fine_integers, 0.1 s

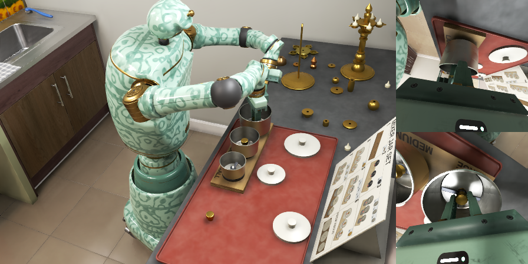R 445 -10 78, 0 -1 -100, -49 87 -1, 26. L 456 59 126, -11 -65 -75, 99 -16 0, 0. Base. Camera 627 -1250 1061, -25 73 -63, 96 25 -9
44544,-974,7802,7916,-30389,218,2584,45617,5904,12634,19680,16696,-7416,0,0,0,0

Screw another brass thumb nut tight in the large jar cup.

44562,-886,7452,1559,-31315,77,39,45558,5625,12292,19707,16703,-7438,0,-12,-13,-2
